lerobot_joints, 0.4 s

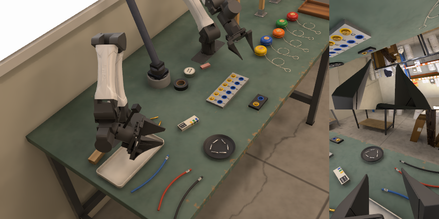R joints -57 -25 157 40 25 89, 283 -327 120, 79 44 -42, 54 -82 16, 72. L joints 20 -52 153 26 92 -27, 291 245 104, 77 -23 -60, 53 76 39, 55. Camera 903 -955 1081, -49 53 -69, 78 61 -9
{"right_j1.pos": -57.3, "right_j2.pos": -25.5, "right_j3.pos": 157.0, "right_j4.pos": 40.4, "right_j5.pos": 25.0, "right_j6.pos": 88.6, "right_grip.pos": 96, "left_j1.pos": 19.9, "left_j2.pos": -51.9, "left_j3.pos": 152.6, "left_j4.pos": 26.0, "left_j5.pos": 92.5, "left_j6.pos": -26.9, "left_grip.pos": 73}

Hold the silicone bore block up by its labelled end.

{"right_j1.pos": -54.5, "right_j2.pos": -21.4, "right_j3.pos": 152.3, "right_j4.pos": 45.7, "right_j5.pos": 28.1, "right_j6.pos": 71.2, "right_grip.pos": 96, "left_j1.pos": 23.6, "left_j2.pos": -37.4, "left_j3.pos": 145.1, "left_j4.pos": 25.8, "left_j5.pos": 83.3, "left_j6.pos": -33.0, "left_grip.pos": 62}
